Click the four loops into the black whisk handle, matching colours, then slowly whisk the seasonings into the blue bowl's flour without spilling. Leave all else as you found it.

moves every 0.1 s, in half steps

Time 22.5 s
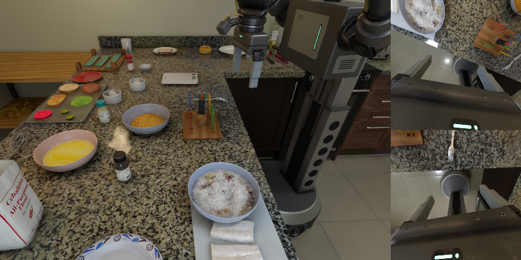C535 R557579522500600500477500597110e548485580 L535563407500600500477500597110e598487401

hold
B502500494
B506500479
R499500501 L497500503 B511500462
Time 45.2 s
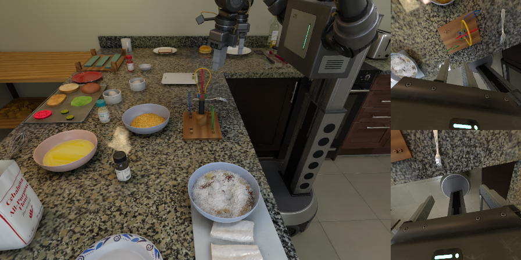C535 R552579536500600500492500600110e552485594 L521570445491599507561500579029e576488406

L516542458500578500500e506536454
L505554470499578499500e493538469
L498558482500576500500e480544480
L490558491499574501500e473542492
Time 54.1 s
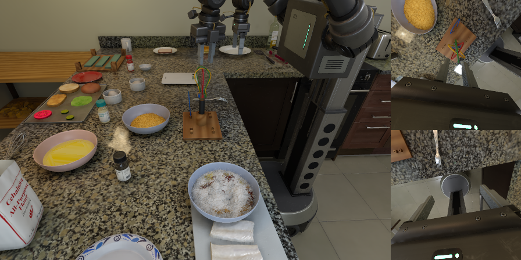C535 R552579536500600500492500600110e552485594 L509567455496600509592500538030e568489418

L468492515499584501500
L467496519500584500500
L466498523500586500500e468508566
L466500526499586501500e467514570
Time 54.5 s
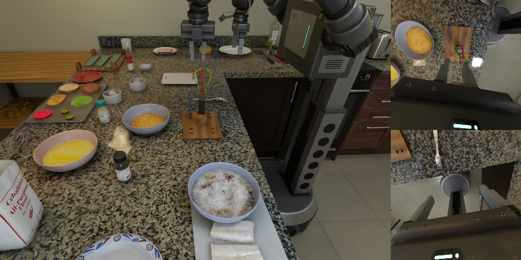C535 R552579536500600500492500600110e551485594 L502566459502599510598500481030e563489429

L468504527499586501500e469516571
L468504527499586501500e471516578
L469506529499586501500e472520580
L472510531499586501500e476522578
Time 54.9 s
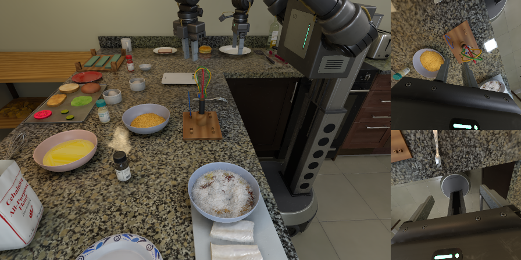C535 R552579536500600500492500600110e552485594 L496567465506600506571500430030e557493444

L476512533499586501500e480524573
L479516532500586500500
L482518529500584500500e489522554
L486522528499584501500e487526547
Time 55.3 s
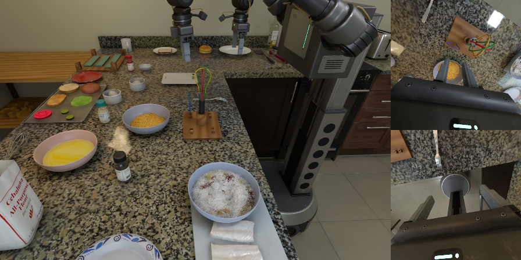C535 R552579536500600500492500600110e552485594 L492571471509600502520500402030e553497458

L490524526500586503500e488526535
L494526524501586501500e492518525
L500526521501586501500e498504511
L502526518500584500500e503496505
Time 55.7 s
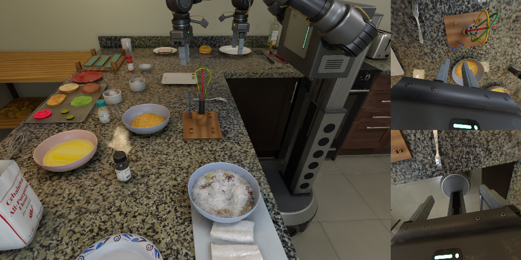C535 R552579536500600500492500600110e551485594 L491576476508600497462500407030e552501463

L507526517501586501500e501498499
L509526514501586501500e497504489
L512528511501584501500e493508481
L513528509500584500500e494508476
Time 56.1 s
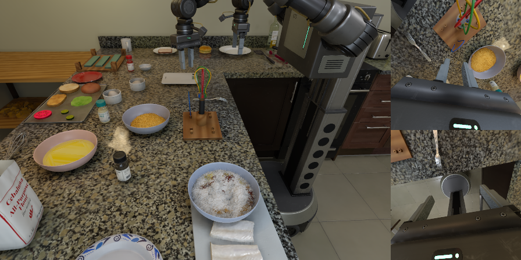C535 R552579536500600500492500600110e552485594 L492581478504600494417500444030e551501462

L515528508500584500500e494508471
L516528506500578500500e495506469
L513536503500562500500e494512471
L509550502500544500500e489524474
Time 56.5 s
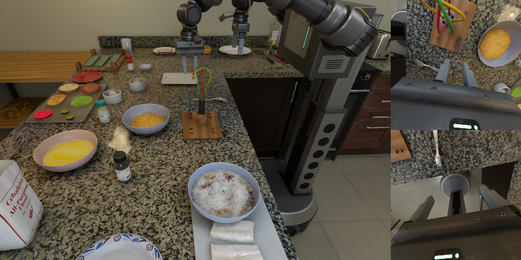C535 R552579536500600500492500600110e551485594 L495588479501600493401500489030e550503456

L503572500500522500500
L501586499
L500580500501500499500
L500556500
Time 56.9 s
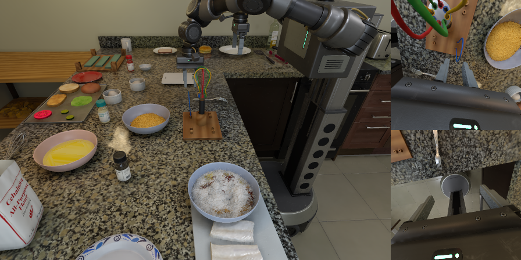C535 R552579536501600500492500600110e551485594 L495603479501600493400500496030e546512453

L500530500e491528492
L503510500
hold
hold
hold
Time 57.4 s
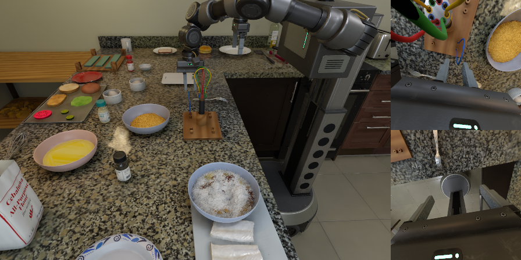C535 R552579536500600500492500600110e551485594 L495606479501600493400500495030e545515452

L500506500
L500512500499500501470
hold
L501504501
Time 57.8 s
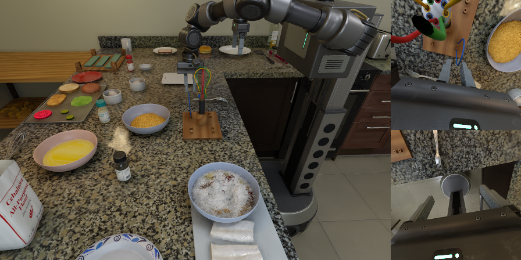C535 R552579536500600500492500600110e551485594 L495607479500600492400500495015e545516452

hold
hold
hold
L500498500
L500486500
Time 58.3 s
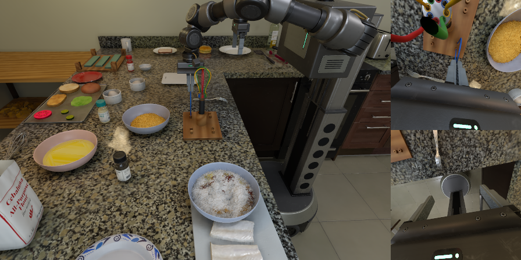C535 R552579536500600500492500600110e551485594 L496607479500600492400500495002e545516452

L500468500
L500442500500502500500
L503420500500506500500
L506400500500518500500
